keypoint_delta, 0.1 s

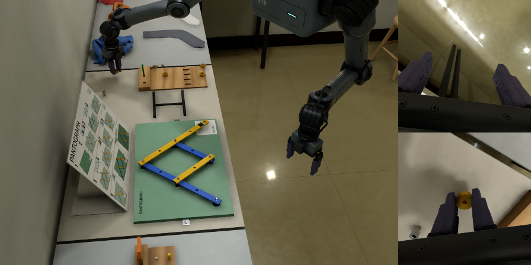R -398 1173 1724, -1 100 0, 74 0 68, 24. L 349 1092 1042, 0 100 0, 65 0 -76, 94. Base. Camera 1220, 0 67 74, 100 0 0

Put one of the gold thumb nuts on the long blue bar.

R516469472520500512481500484 L500500500 B500500500
